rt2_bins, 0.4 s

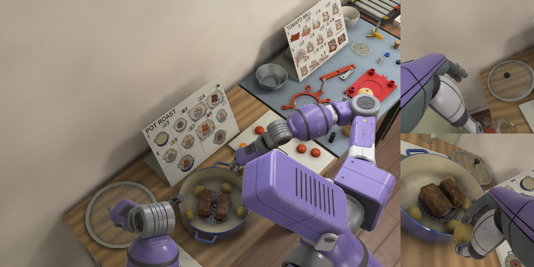R 431 -191 868, 0 -1 -100, 71 70 0, 34, tips 15 22 124, 24 72 125, 6 70 125, -10 42 56. L 498 274 1168, 0 0 -100, -100 0 0, 96, tips 15 12 123, 23 -106 124, 6 -106 125, -10 -40 67. Base. Camera 86 533 2196, 35 -47 -81, -81 -59 -1

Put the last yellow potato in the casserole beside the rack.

0 121 203 120 128 128 108 203 128 128 128 128 128 128 128 128 128 128 128 128 128 128 128 128 128 128 0 128 128 128 128 128 128 128 128 128 128 128 128 128 128 128
